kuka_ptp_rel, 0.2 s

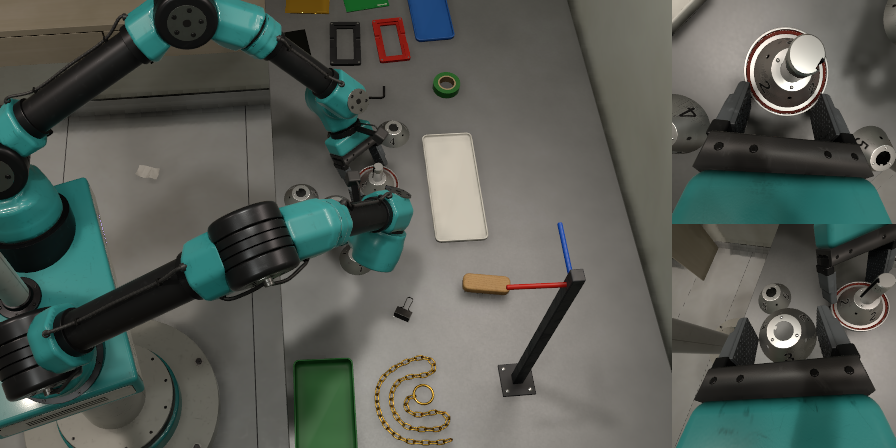R joints -4 51 89 48 58 55, 617 -46 105, -13 84 -52, 99 15 -1, 73. L joints -7 58 82 31 28 90, 723 60 24, 23 -58 -78, -93 -37 1, 75. Camera 329 -843 1581, 16 45 -88, 94 -34 0

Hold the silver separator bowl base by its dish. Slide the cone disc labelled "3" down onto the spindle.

R: PTP_REL {A1 -0.83, A2 3.63, A3 -9.90, A4 -4.35, A5 6.99, A6 4.60}
R: GRIP(70.4)
L: GRIP(72.7)
